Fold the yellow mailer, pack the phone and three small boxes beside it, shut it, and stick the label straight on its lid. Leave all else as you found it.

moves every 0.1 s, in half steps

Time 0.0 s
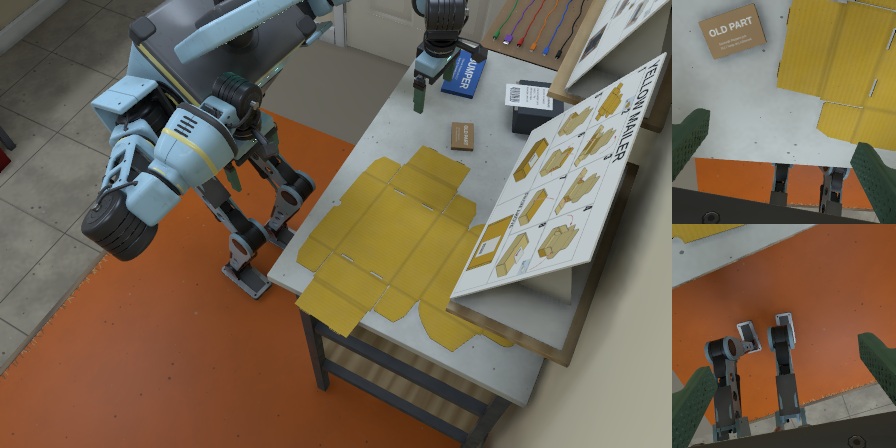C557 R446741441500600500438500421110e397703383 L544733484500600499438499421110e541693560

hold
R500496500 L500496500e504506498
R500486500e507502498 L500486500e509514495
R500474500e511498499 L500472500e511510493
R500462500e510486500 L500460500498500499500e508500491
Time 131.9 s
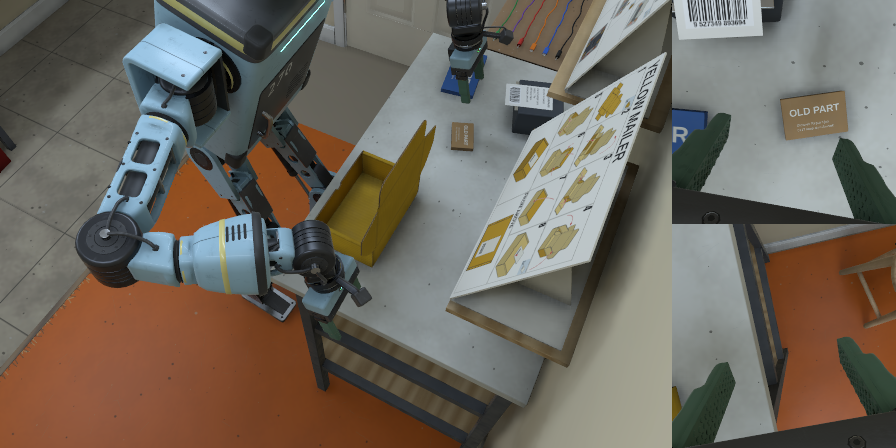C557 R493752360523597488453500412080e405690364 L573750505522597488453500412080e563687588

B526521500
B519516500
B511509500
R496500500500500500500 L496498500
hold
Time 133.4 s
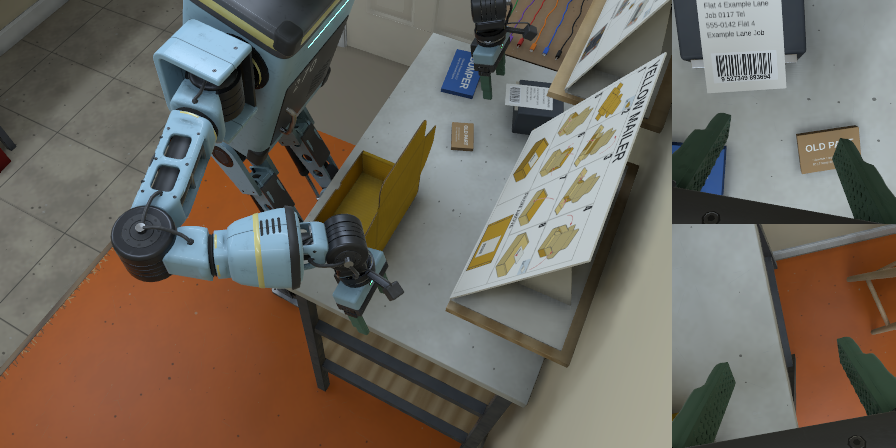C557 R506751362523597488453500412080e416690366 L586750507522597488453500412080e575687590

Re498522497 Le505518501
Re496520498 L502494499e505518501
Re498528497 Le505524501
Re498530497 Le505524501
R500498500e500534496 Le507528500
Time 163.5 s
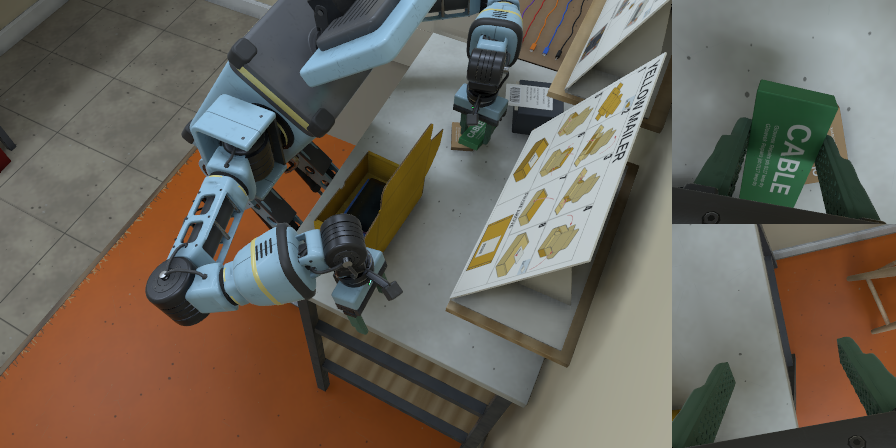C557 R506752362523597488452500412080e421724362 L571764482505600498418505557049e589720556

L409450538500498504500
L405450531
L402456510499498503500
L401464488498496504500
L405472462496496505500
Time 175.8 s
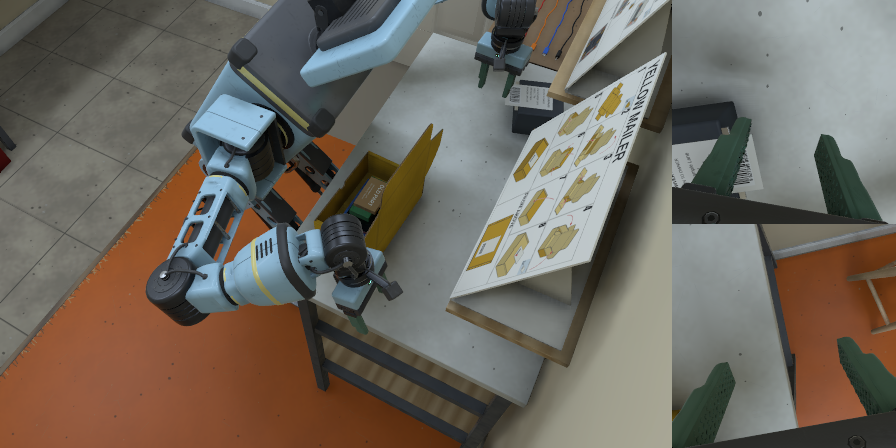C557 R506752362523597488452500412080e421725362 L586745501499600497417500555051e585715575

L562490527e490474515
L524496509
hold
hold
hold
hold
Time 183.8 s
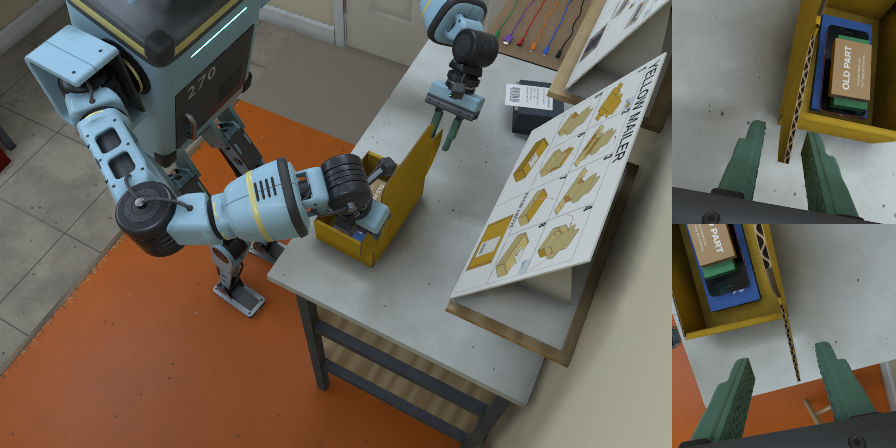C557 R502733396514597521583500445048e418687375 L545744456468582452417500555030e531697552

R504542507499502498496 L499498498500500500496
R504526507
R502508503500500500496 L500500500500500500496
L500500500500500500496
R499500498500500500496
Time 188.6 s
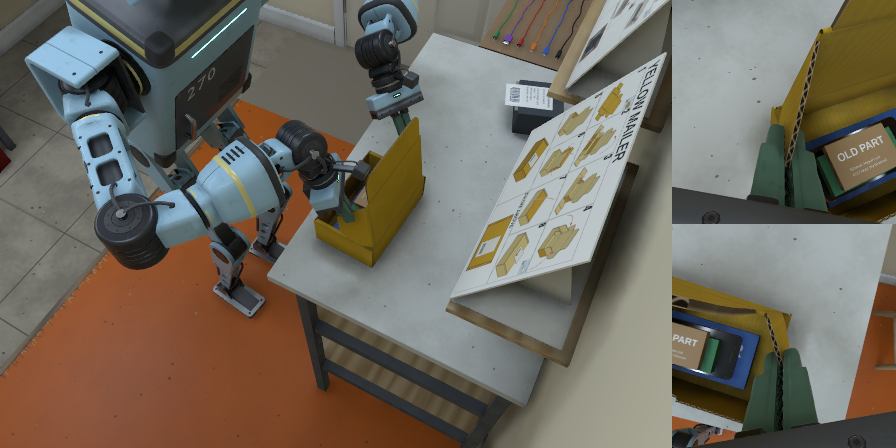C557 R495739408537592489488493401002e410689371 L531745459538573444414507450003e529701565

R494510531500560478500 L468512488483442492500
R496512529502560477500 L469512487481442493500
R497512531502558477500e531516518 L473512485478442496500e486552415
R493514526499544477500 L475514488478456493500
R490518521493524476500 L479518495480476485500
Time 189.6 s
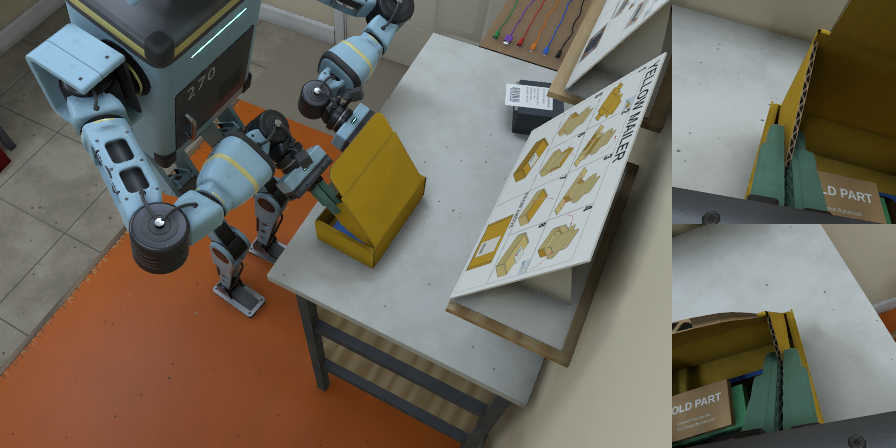C557 R489748418564563456441504420002e416702375 L522754458581533451449496414003e523723545

R488530511483498478500 L489526502484502477500e483530497
R492524510486498483500 L491520501488502482500
R497514507 L493512500
hold
hold
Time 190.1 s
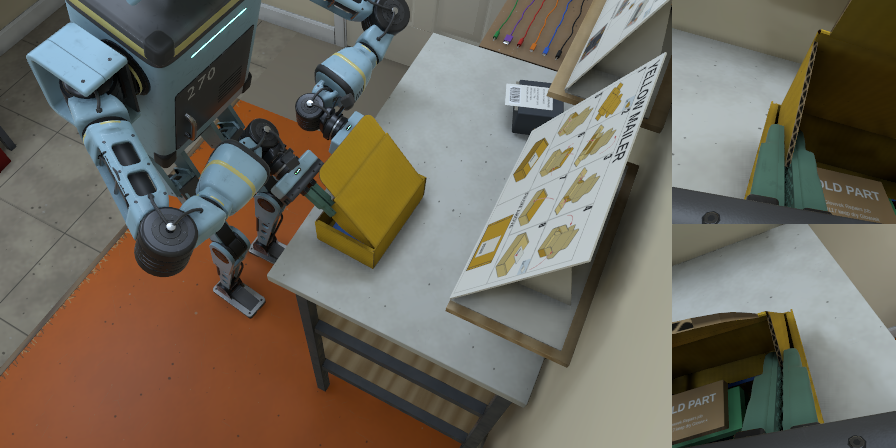C557 R487751419570552451441504419002e416707377 L521757458584520449449496414003e520728545

R501504502499498503516
hold
hold
R500502500501500502500
R493502504502500503500
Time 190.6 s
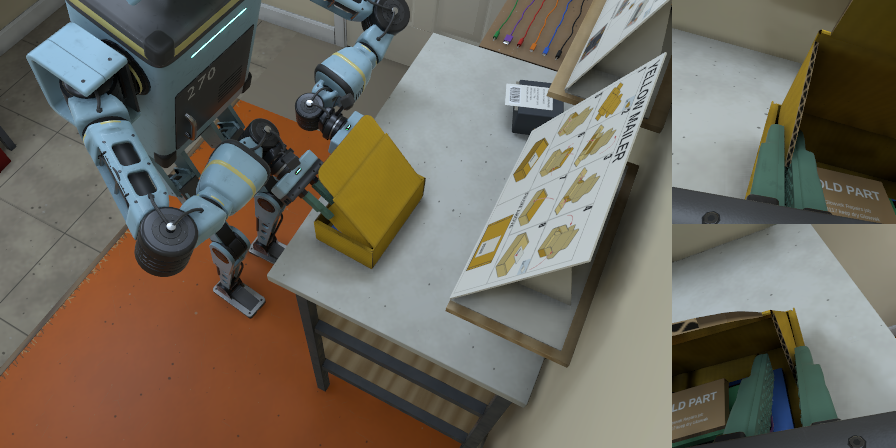C557 R487751419570553452441504419018e416707377 L520757458583520449448496414003e520728545

R470506520509500513500e503498501
R449510525512496525500e494490494
R444506489509484542500e456462470
R452496446502472554500e422432452
R464488435498460554500e417422455
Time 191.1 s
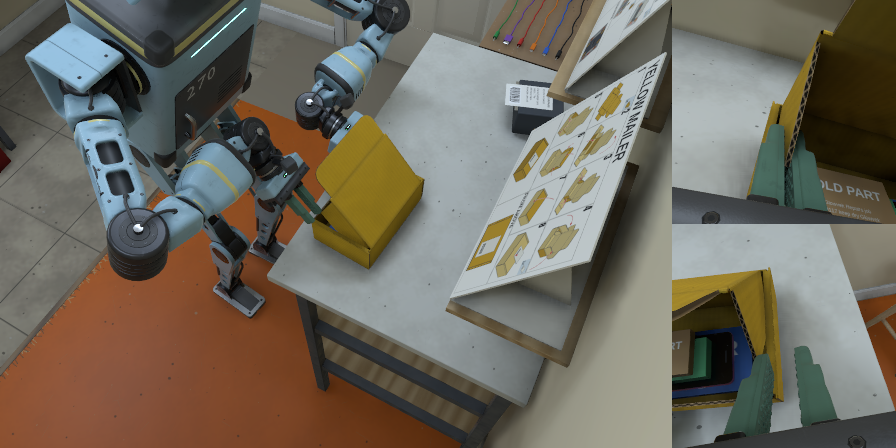C557 R475752415554576464455490411018e408700371 L520756458583520448447496415003e521728545

R476482446495452549540e431428469
R485474457492450546540 L503504501
R492466462494448545540
R499458469496446544533
R507448478498444540500
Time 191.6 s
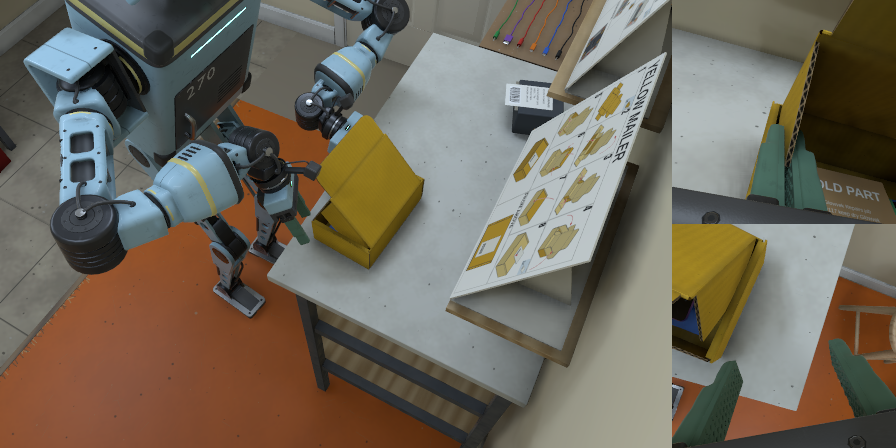C557 R473743405532593481508477403072e396683367 L520757458583520448448496415003e520728545

R518436491500440536500
R526428502503438534500
R531426513505438533500
R535430520504440531500e562460528
R547442531503444527500e575466536
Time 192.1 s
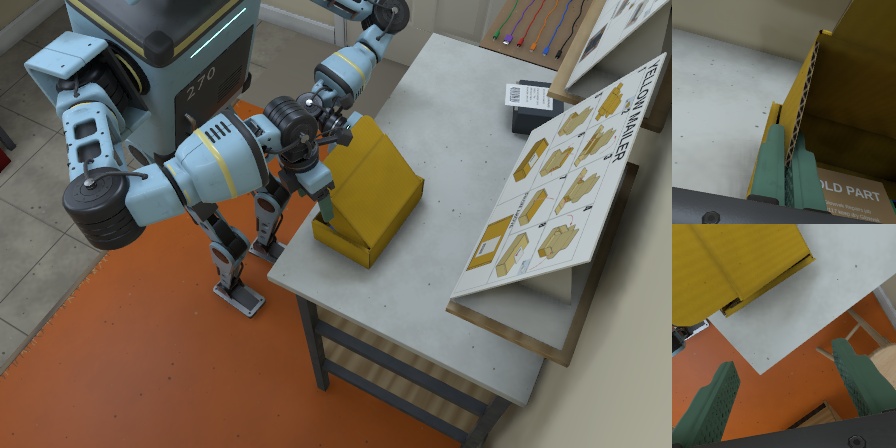C557 R479726406512599495559489420072e405672371 L520757458583520448448496415003e520728545

R559460545503450522500e589478546
R571484563503458515500e598490557
R580506576504470509500e598500564
R579526585503484505500e591510567
R565536579501494502500
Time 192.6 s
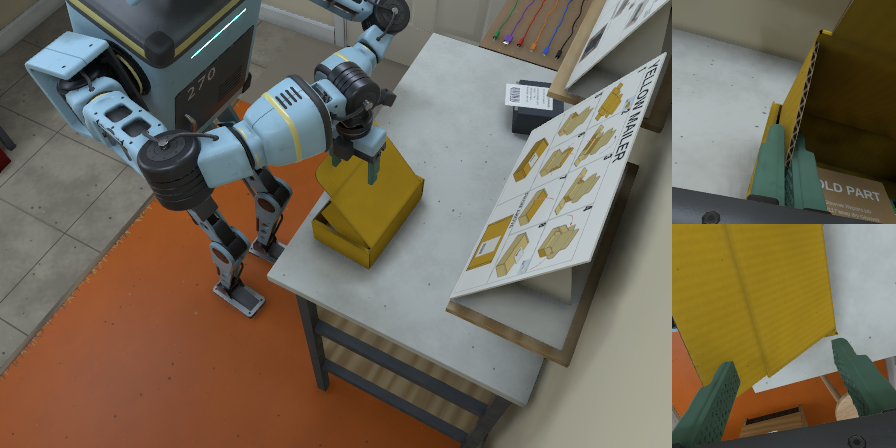C557 R500724425499600500583501444072e430670386 L520757458583520448447496415003e521728545

R530532552
R497530524
R479528512
R477530513
R482534512
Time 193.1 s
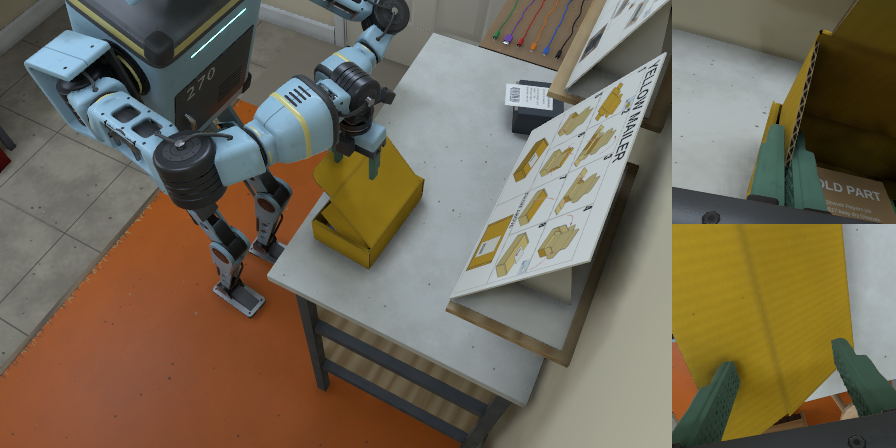C557 R498732432500600500583500444072e435674389 L520757458583520448447496415003e520728545

R487540509500500500496
R493544504
R499544498
R502532496
hold
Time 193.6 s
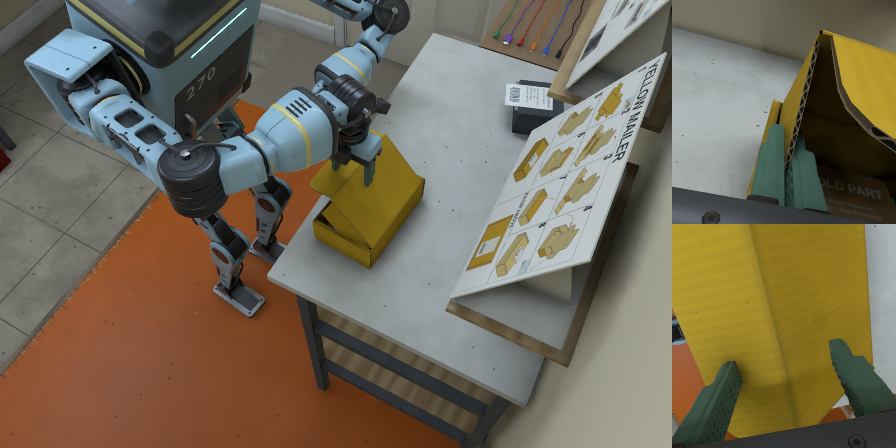C557 R497739434499600501583501444068e435678388 L520757458583520448448496415003e520728545

hold
hold
hold
R497522495498502497491e498500497
R494536494497504495485
R496534493493504493500
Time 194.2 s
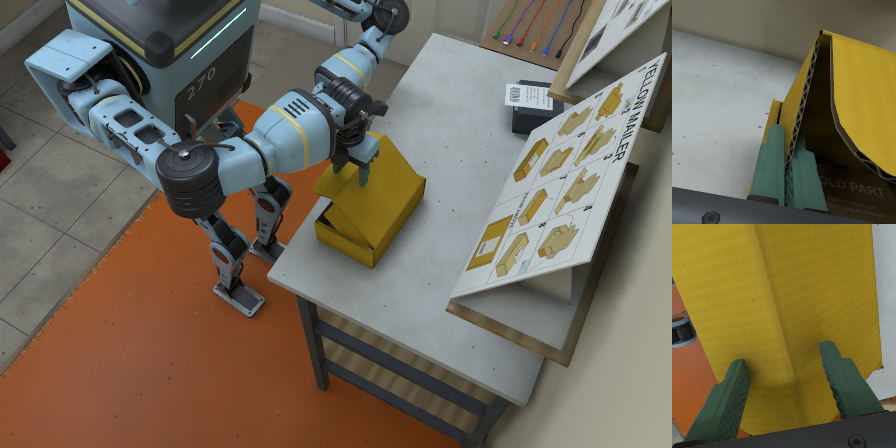C557 R496741434501600500582500443055e434678388 L521758458584519449448497415003e520728545

R505534487488502486492
R509532489486500483500
R509520492486500483494
R506516494489502483500
R504512495491502487500
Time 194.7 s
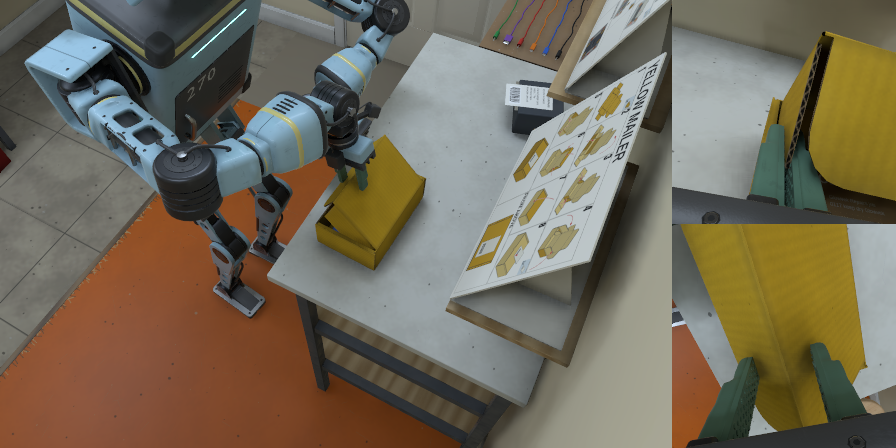C557 R497745432515598490581482444041e433678387 L520758458583521449448497414003e520728545

R504510495492500488497
R504510495491500489500
hold
hold
hold
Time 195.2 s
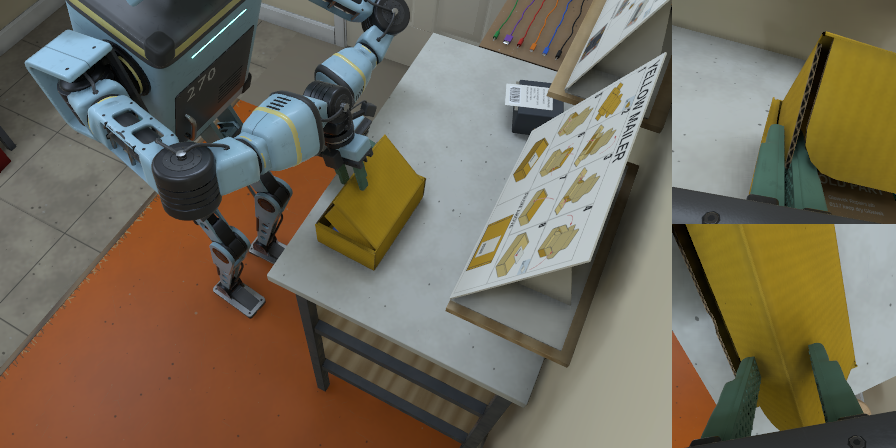C557 R498745432521597485580475445039e433677387 L520757458583522449448497414003e521728545

R501508497500500500497 L498496501497502499515
hold
hold
L497500495
L486500504
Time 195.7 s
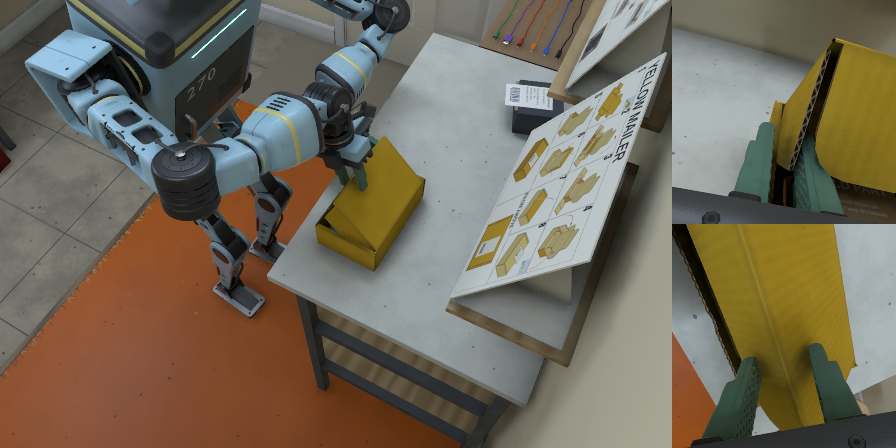C557 R498745431521597485580475445038e432677386 L521757458583520448448496415017e521728546

L468500517
L452498530e491512501
L450500536e491512501
R500512500497502492500 L471504551e497506524
R495522503490502485500 L502506571e505494562
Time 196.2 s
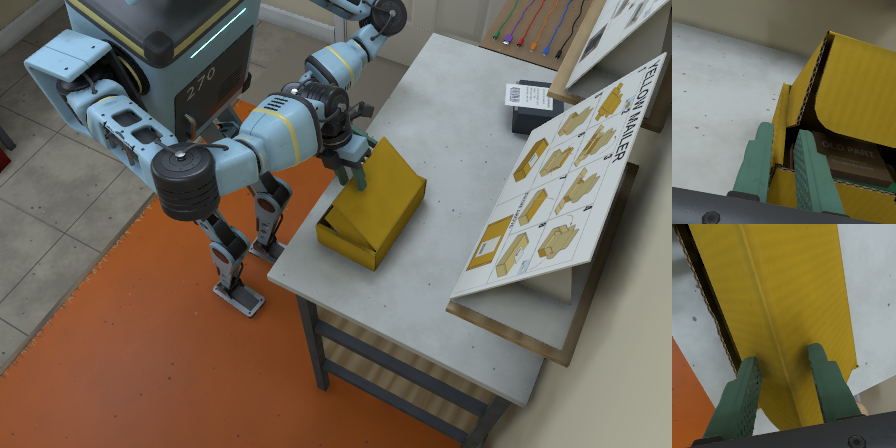C557 R497746432524596483579471446037e432677386 L511757469583521448448496415018e519730548

R491530504485502478500 L539500580511498495500e516468581
R489532505483502475500 L572496572532498486500e525442580
R489532505485500474500 L597496558546500479500e525430570
R491532504486500476500 L605502552553500474500e519432560
R492532503484502477500 L605508552554498473508e512440550
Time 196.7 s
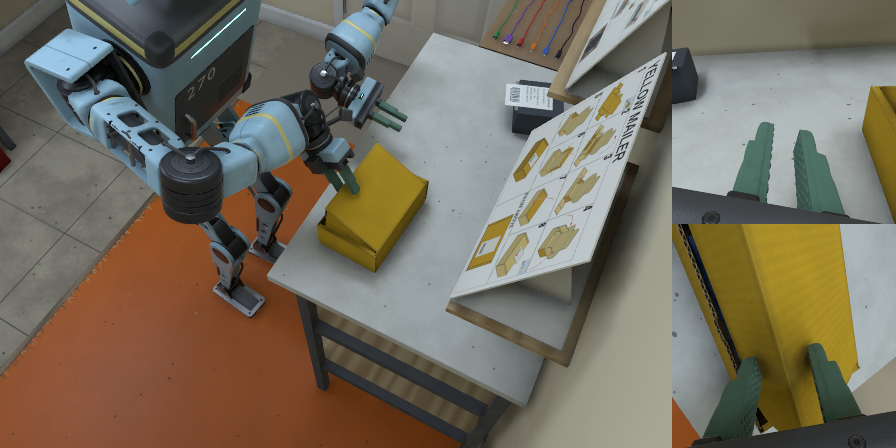C557 R494754434544585471569447451037e433680387 L533756486587523456451534420018e525716568

R494532502484502477500 L606508550556498472500e506446542
R497526499489498483508 L606508550557500474500e505452535
R502512496496494498500 L606502550557500474500e503454529
R502504496503494512511 L606500550559498473500
R498500501513496523500 L606494547558498471500
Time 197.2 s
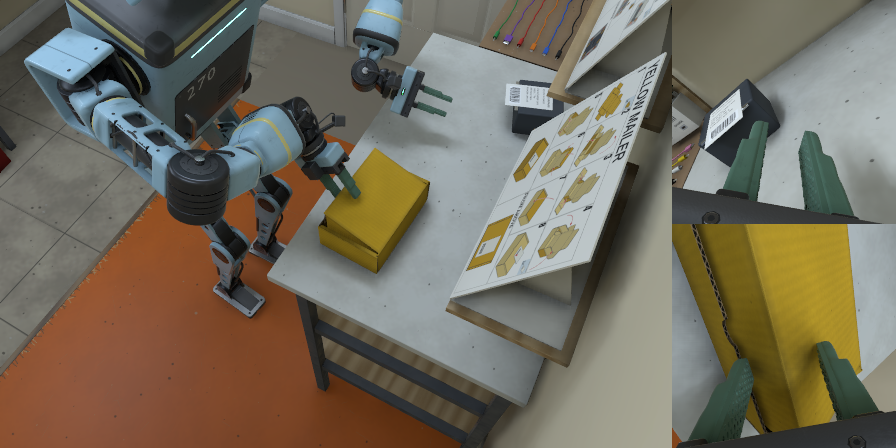C557 R494758434548582468569442456050e435683388 L561757499593520469467580451026e526704577

R492504506519500528505 L604500548559500473500e494486523
R490502507520500530500 L604502548559500473500e495494521
R490502507519500528505 L602514547555500475500e497502507
R491504508520500530500 L596534542551500475500e499518491
R490506507518500531504 L569536531537500480500e498528489
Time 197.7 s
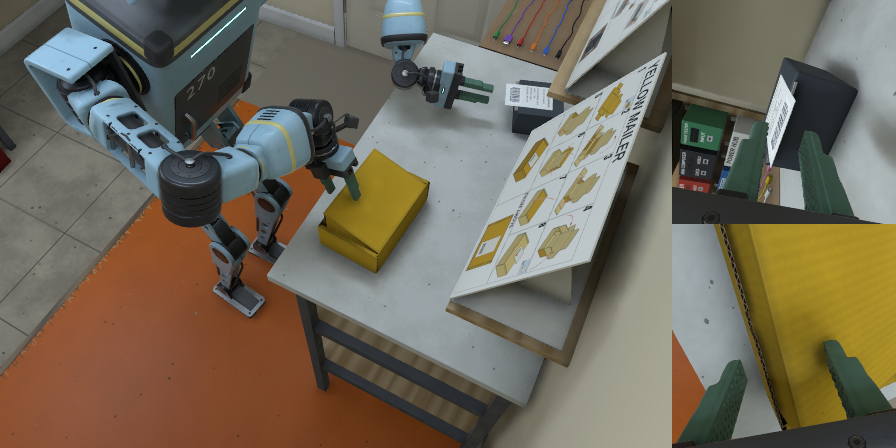C557 R492758435524596484580471448065e433682386 L588761512597510478489599497026e525703580

R488512508518500531500 L531522513518500491500
R490522507520500530500 L504506502
R492534506520500530500 L499496498500500500500
R493534504516500523500e506524506
R497520502508500512500
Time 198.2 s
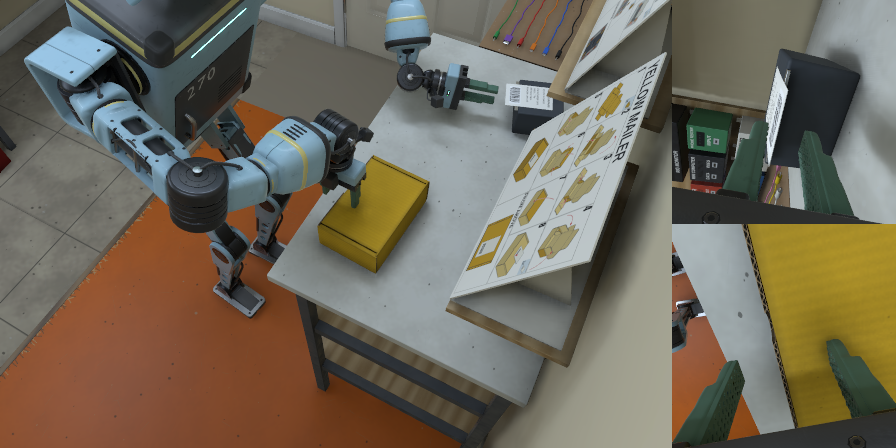C557 R490764437502600499584498446065e434687387 L590762513597509478491600502026e525705579

R498490501
R498460501
R506446477500500500460
R514460438498500501460
R522478408500500500460 L499502498
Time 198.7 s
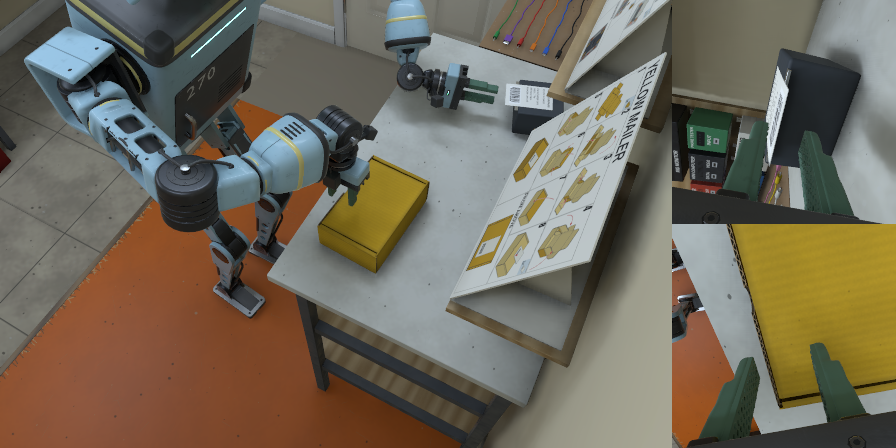C557 R491756431500600500584500446041e431684385 L590762513597509478491600502026e525705579

R524482400500500500469e473490477
R524482400e476488482
R523480402
R517486426
R509494463
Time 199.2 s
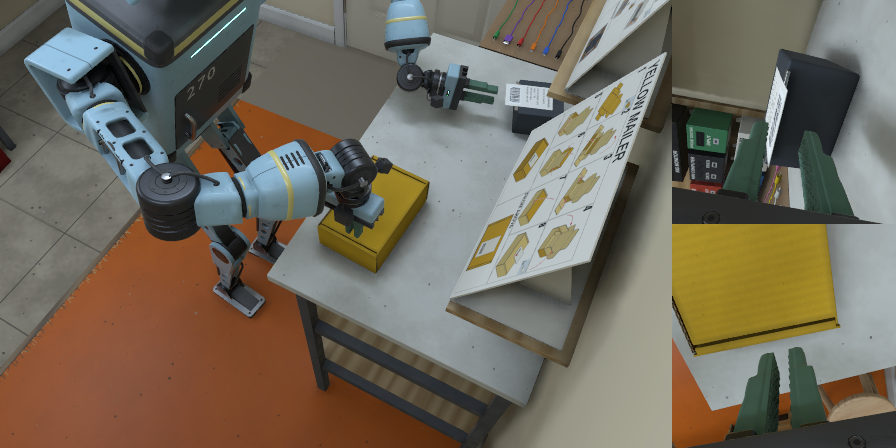C557 R497751405500600500584500446009e425682380 L590763512597509478491600502026e525705579

hold
hold
hold
hold
L529500493500498500500
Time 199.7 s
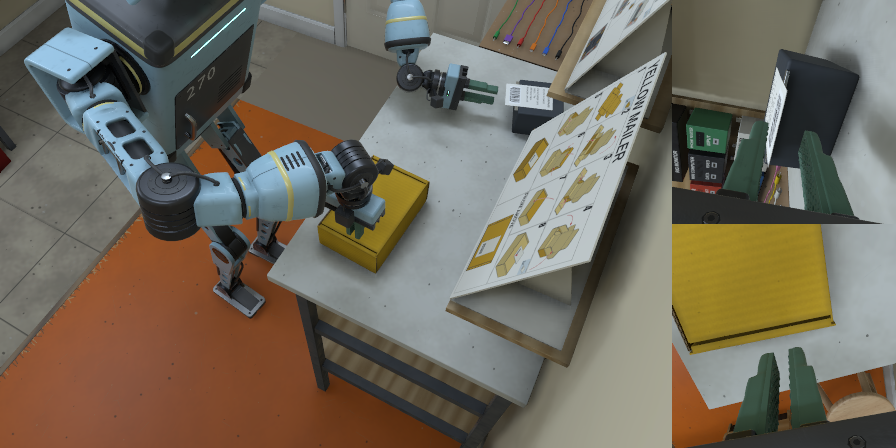C557 R497751405500600499584500446009e425682380 L591763512597509478491600502026e525705579

L554500488
R500502500 L552500487
L532502493
L515500497
hold
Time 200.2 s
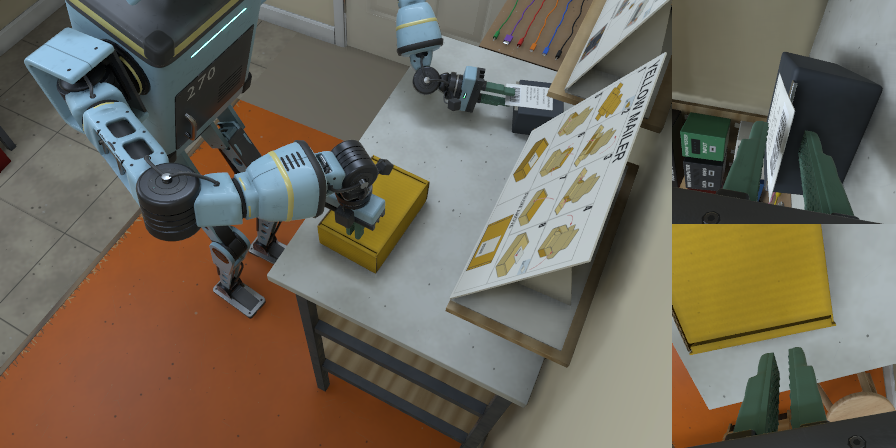C557 R497751405500600499584500446009e425682380 L600763510597509479491600501026e526706574

hold
L500502500502500499495
hold
L500500500500500500495
L500500500500500500495
hold
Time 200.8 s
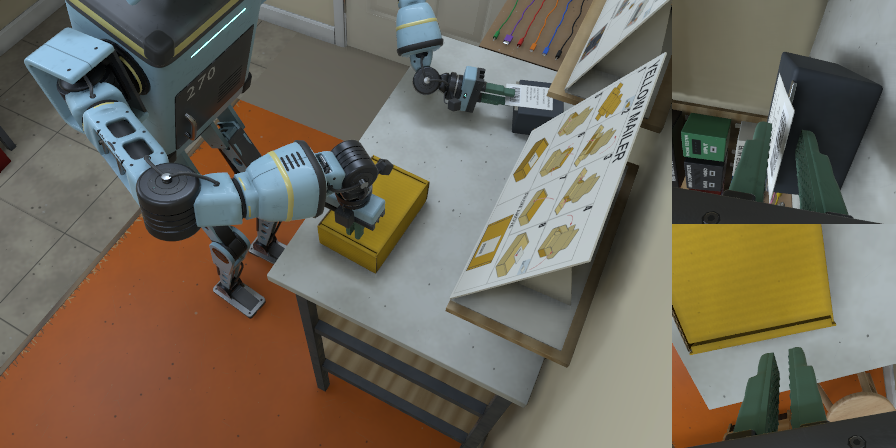C557 R497751405500600499584500446009e425682380 L600763510597509479492600502021e526706574

L498500501500500500495
L500500500500500500495
L500500500
L499500498500500500497
hold
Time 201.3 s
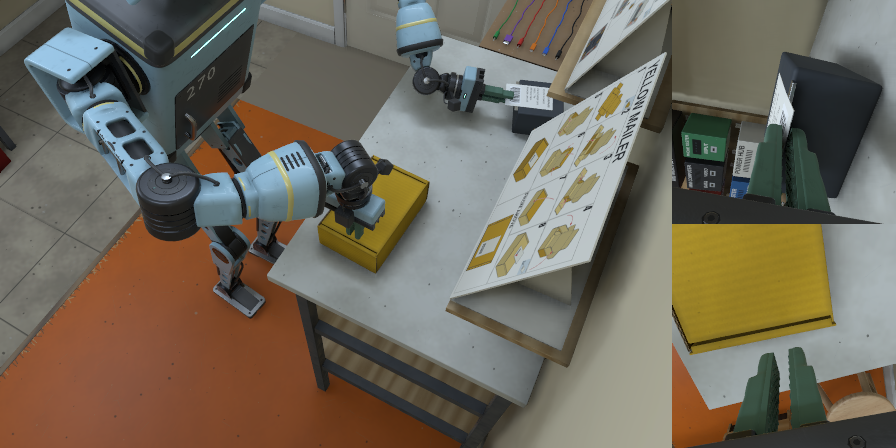C557 R497751405500600499584500446009e425682380 L600763510597508479492600502005e526706574

L500500500500500500497
hold
hold
hold
hold
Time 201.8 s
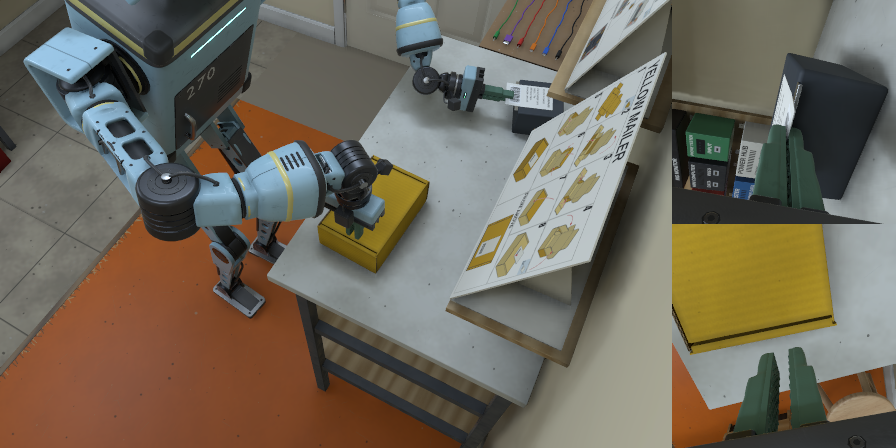C557 R497751405500600499584500446009e425682380 L600762510598507479493600502000e526706574

hold
L497500502
L495490503
L492480506
L488470503e500478517
L478444493500506500500e497466528
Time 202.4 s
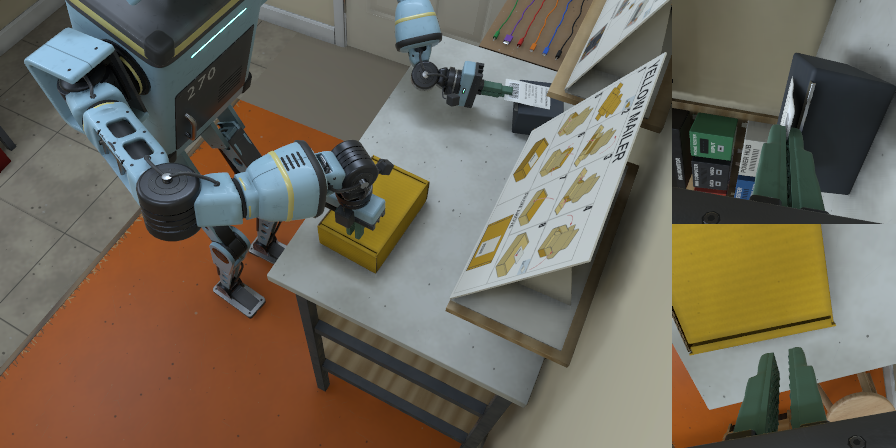C557 R497751405500600499584500446009e425682380 L599759511597508479492600502000e526704577

L464426479500510500500e494460538
L440440461500512500500e496472519
L419472444500512500500e503492493
L409490433500510500500e509506474
L408498432500510500500e512512463
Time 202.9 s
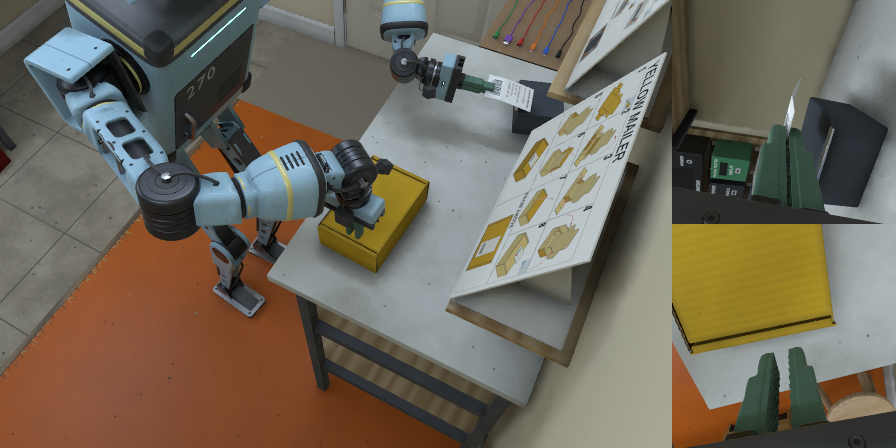C557 R497751405500600499584500446009e425682380 L581746499595509470492600503000e526698579

L410498430500510500500e511514456
L408496432499510498500e511516449
L407500433500510500500e511520444
L408498432500510500500e509522438
L410498430500510500500e508522432
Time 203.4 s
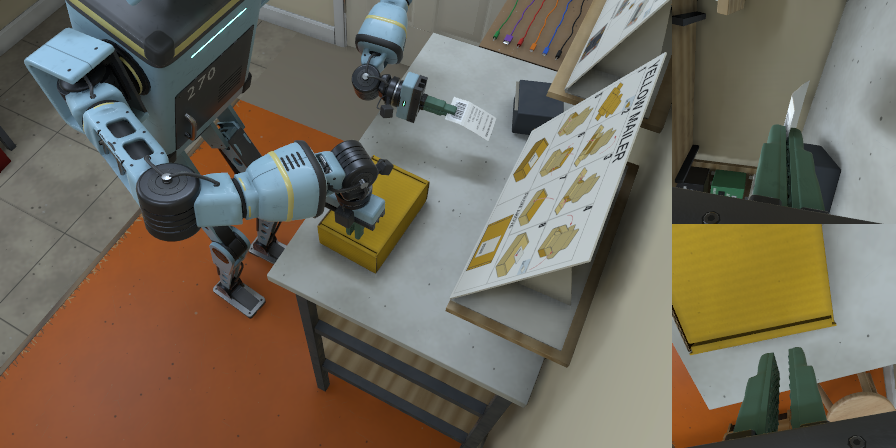C557 R497751405500600499584500446009e425682380 L557745481592509461492600504000e529703566

L409500433500512500500e503524426
L408498434499512498500e499526423
L408498434499510498500e493528418
L408498432500510500500e488528414
L408498432500510500500e482528413
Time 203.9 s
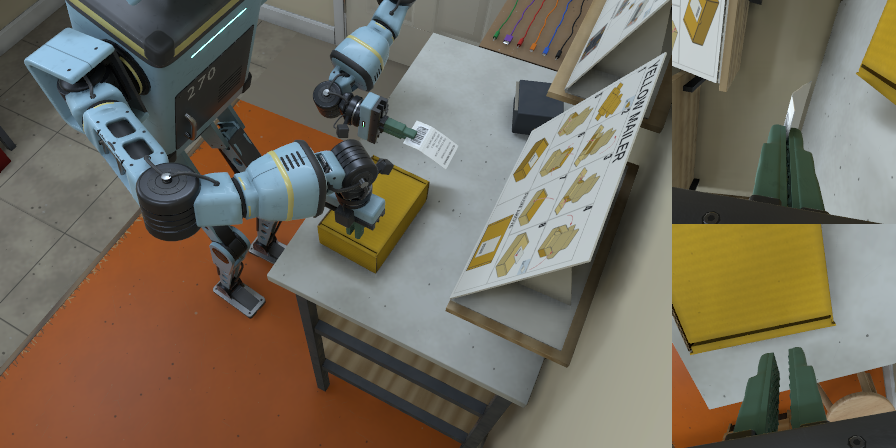C557 R497751405500600499584500446009e425682380 L535745465588508453493600504000e528710544

L407500433500510500500e477530412
L408498432500510500500e471526411
L413504428500510500500e464528411
L418512425500508500500e455530412
L426524419e445534414
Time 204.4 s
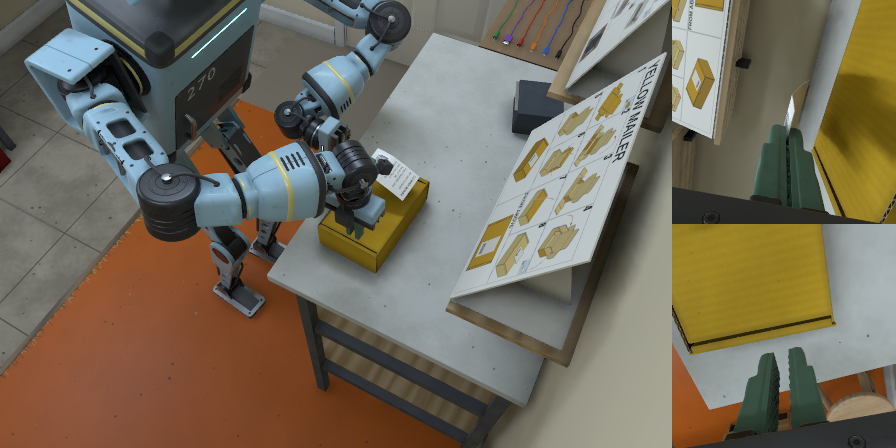C557 R497751405500600499584500446009e425682380 L510746446583509445493600505000e519718521

L439526420e443532423
L462520451
L486508483500502500500
hold
hold
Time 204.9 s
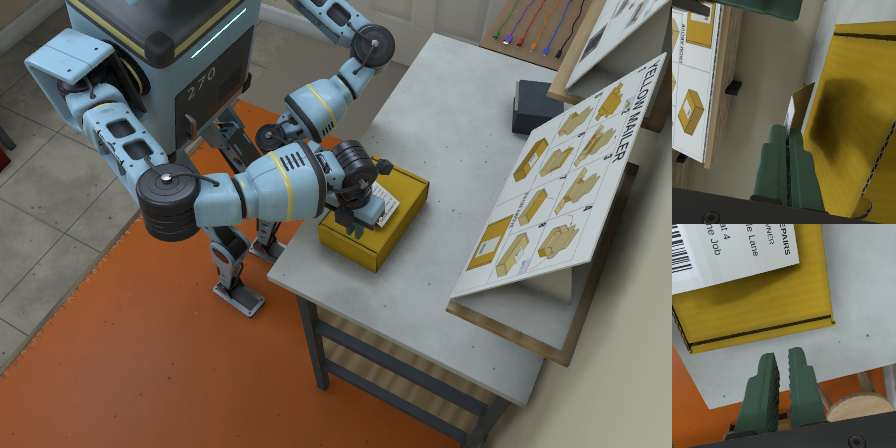C557 R497751405500600499584500446009e425682380 L500750433583509444493600505000e511722510

hold
hold
R525504527 L498518501
R551508555500502500500 L498536504
R561514570e564510556 L498544504
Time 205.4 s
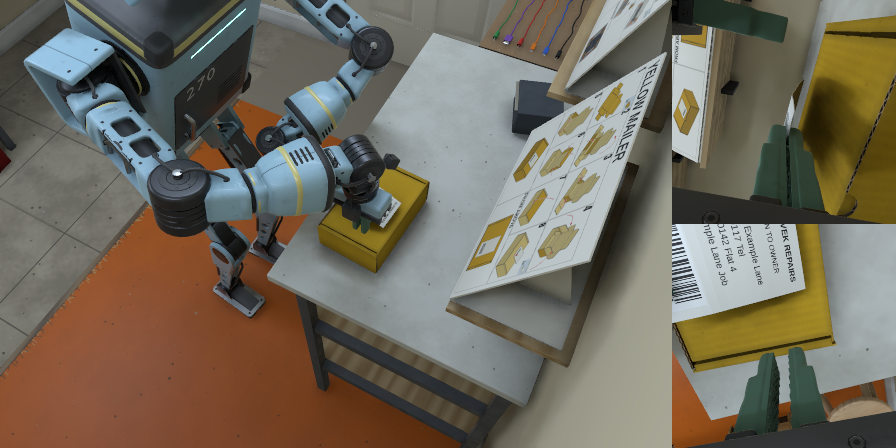C557 R501752409500600500584500446009e431684385 L499753433582509444493600505000e510724510

R558522565500502500500e558512557 L498538504
R548540557502502499500e551524555 L496524501
R538556546502502499500 L497510499
R523552528
R508542509 L501500502500498500509
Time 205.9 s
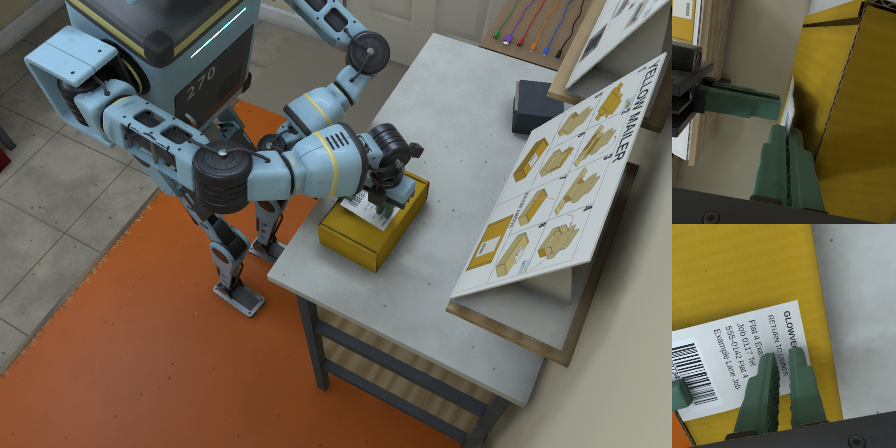C557 R514763424500600500583500444009e443690398 L499759433582509444493600505000e508727511

R500522500
L500502500500500500500
hold
L497502502
L482500512e495516503
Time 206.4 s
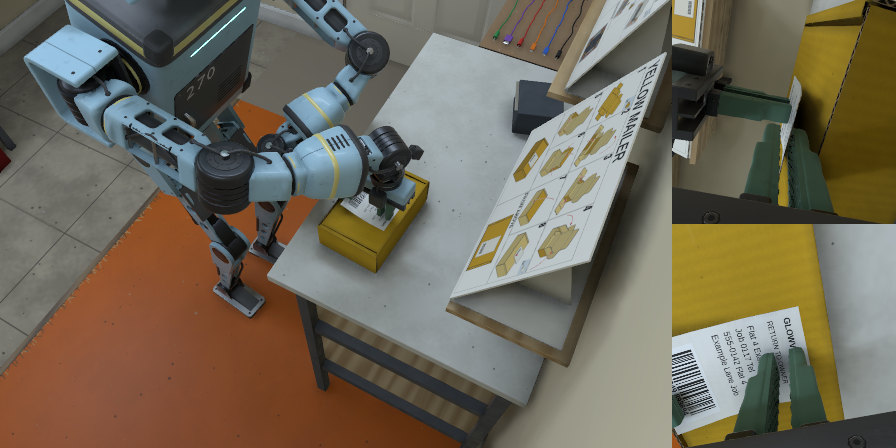C557 R514764424501600500583499444010e444691398 L499759434583508445493600505008e508727511

L463500525e489532512
L454498531e482542517
R499508498 L460492534500500500540e484538523
R499496498 L496486551500500500540e506534556
R494484502 L534476571498500501533e527530598
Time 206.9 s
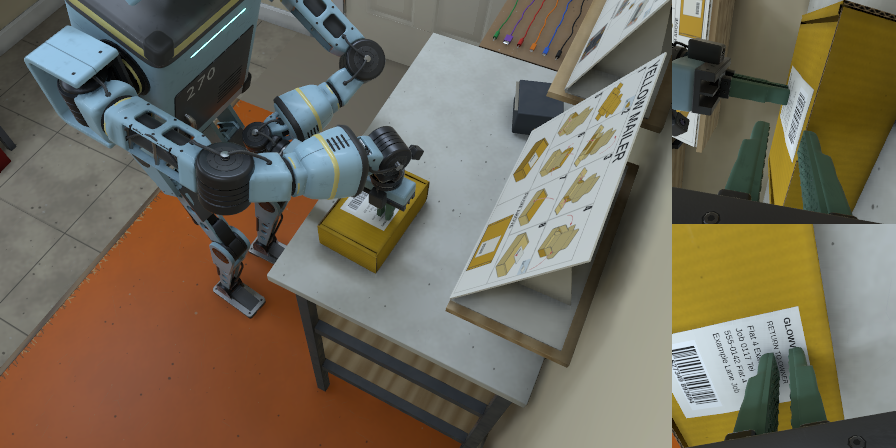C557 R514764424501600500583499444010e444691398 L490758441583509444493600505024e506737518

R470482520 L553470582e533524620
R447492536 L554470584e524520629
R456514527 L554470584e514516633
R482526509 L554470584e507506633
R498522501 L554472584e512482622
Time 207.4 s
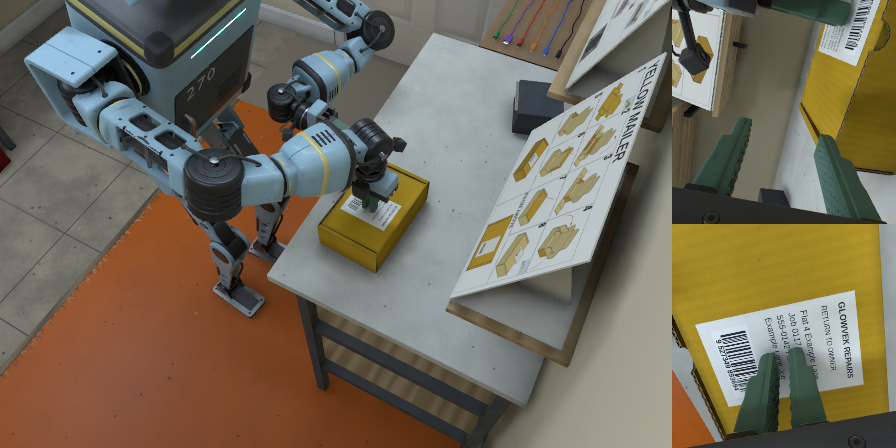C557 R506764429500600500583500444009e440690393 L505750465583509444492600505050e512741552

R503506501 L551474579e519462603
R503494501 L532484548e512470562
R498482504 L513494515
R472482519500500500500
R446494534e483484482
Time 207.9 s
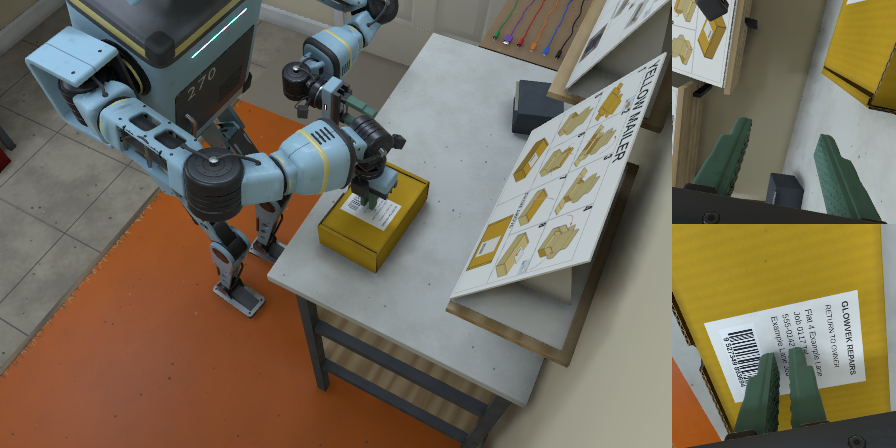C557 R504762431500600500583500444009e439688392 L512746476582509444493600505050e515735566

R459512528e491494489
R485524510
R498524501
hold
R502506499
